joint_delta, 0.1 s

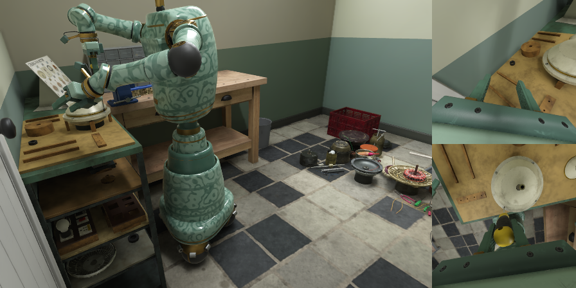R joints 115 14 -92 107 139 -106 -57, 386 3 1069, 2 1 -100, 6 -100 0, 32. L joints 79 70 -89 125 39 -30 -150, 524 192 994, 71 -53 -47, -71 -58 -41, 56. Torso joints 312. Base. Camera 487 1223 1237, -42 -80 -42, -87 49 -5

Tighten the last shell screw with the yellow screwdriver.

R562484429493511572748468 L502499499499503500499500 B500500500
